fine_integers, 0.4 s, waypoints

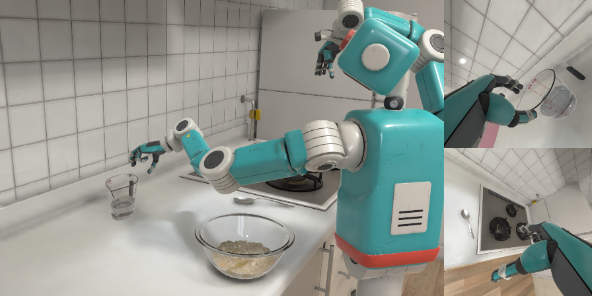R 300 22 405, 0 0 -100, 100 0 0, 63, tips 10 -8 81, 14 69 82, 3 70 83, -8 70 80, -19 69 68. L 417 471 144, 14 35 -92, -34 -86 -38, 35, tips 10 -9 82, 15 -53 83, 4 -53 83, -6 -26 44, -14 -26 40. Camera -721 547 504, 93 -24 -26, -24 -97 3
29994,2243,40471,22218,22208,-54,6340,982,-761,8133,1394,6941,8211,259,6984,8273,-829,7005,8029,-1858,6864,6762,41686,47105,14438,-27085,5135,-1076,3466,969,-850,8250,1540,-5303,8253,428,-5309,8282,-649,-2641,4399,-1431,-2571,3980

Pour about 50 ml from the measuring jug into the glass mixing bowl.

29997,2237,40468,22218,22209,-32,6340,982,-761,8133,1394,6941,8211,259,6984,8273,-830,7005,8029,-1858,6863,6762,42329,48671,10389,-27082,5318,-1086,3035,1027,-1336,8171,1539,-5075,8254,427,-5072,8255,-652,-2643,4406,-1418,-2571,3986
